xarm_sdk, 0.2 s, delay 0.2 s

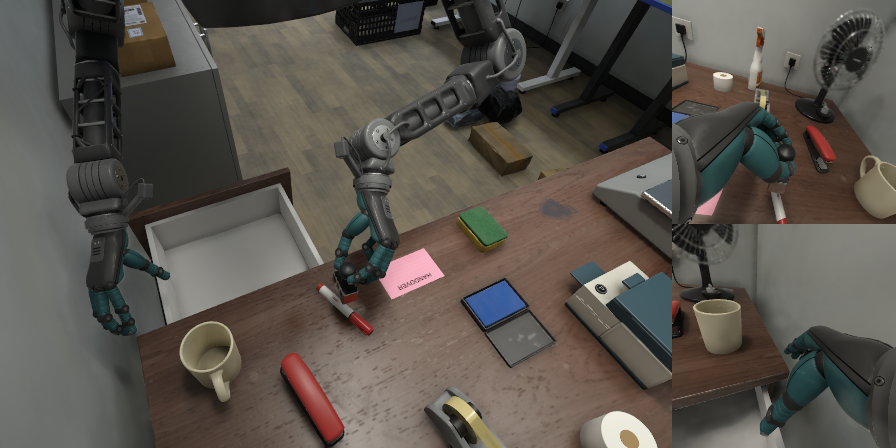R 274 -382 771, 36 27 -89, 78 -61 12, 96, tips 15 -12 123, 21 106 124, 4 106 125, -13 107 122. L 414 -53 856, 23 -71 -66, -95 -30 -1, 20, tips 15 -29 124, 24 -65 125, 6 -64 125, -10 -43 56. Camera 703 -236 1405, -55 30 -78, 44 90 3
right.set_servo_cartesian([273.6, -382.3, 771.0, 172.2, -25.5, 55.1])
right.set_gripper_position(850)
right.move_thumb(14.9, -12.0, 123.1)
right.move_index(21.1, 105.7, 124.2)
right.move_middle(3.9, 106.3, 125.3)
right.move_ring(-12.5, 106.7, 121.6)
left.set_servo_cartesian([414.3, -53.3, 855.6, -179.6, -48.4, -72.9])
left.set_gripper_position(180)
left.move_thumb(14.8, -29.1, 123.8)
left.move_index(24.0, -65.0, 125.1)
left.move_middle(6.0, -63.9, 124.7)
left.move_ring(-9.9, -43.0, 55.8)

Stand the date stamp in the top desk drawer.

right.set_servo_cartesian([273.7, -382.5, 770.8, 172.2, -25.5, 55.2])
left.set_servo_cartesian([338.3, -115.2, 845.4, -179.7, -48.6, -86.9])
left.set_gripper_position(45)
left.move_thumb(16.8, -38.1, 121.8)
left.move_index(22.9, -58.4, 123.2)
left.move_middle(5.9, -60.2, 123.5)
left.move_ring(-9.8, -43.1, 55.8)
